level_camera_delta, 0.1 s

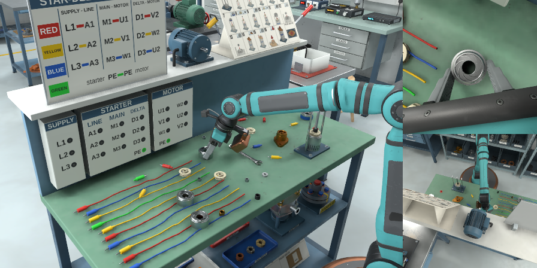R 40 788 1285, -42 91 8, 17 0 99, 57. Base. Camera 811, 1 48 87, 100 -2 0

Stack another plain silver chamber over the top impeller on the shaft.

R510487500500500500494 B500500500
